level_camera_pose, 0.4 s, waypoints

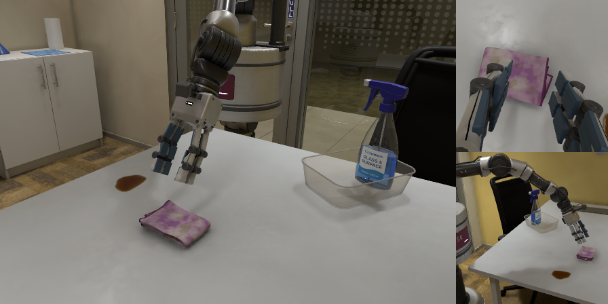R -100 301 627, -32 85 -43, -82 -3 57, 54. Camera 418, 1 39 92, 100 -2 0
R475575407468585457418497557054

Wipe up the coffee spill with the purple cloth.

R475586397477581446408500540054
